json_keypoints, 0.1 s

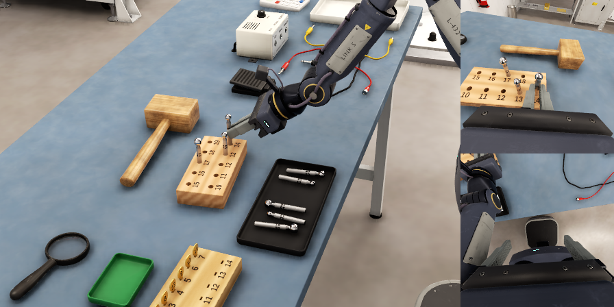R 375 38 291, 0 0 -100, 0 -100 0, 110. L 638 213 74, 80 16 -58, 20 -98 0, 9. Camera 60 1336 872, 38 -73 -56, -90 -44 -5
{"right": {"points": [375.3, 37.9, 410.8, 375.1, 102.8, 290.7, 375.0, -27.2, 290.8]}, "left": {"points": [541.5, 194.1, 142.6, 640.5, 199.3, 73.6, 634.8, 227.7, 73.5]}}

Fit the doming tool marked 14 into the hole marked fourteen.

{"right": {"points": [375.1, 37.8, 410.8, 375.0, 102.8, 290.8, 374.9, -27.2, 290.8]}, "left": {"points": [541.3, 194.2, 131.0, 639.5, 203.8, 61.9, 635.5, 223.4, 61.9]}}
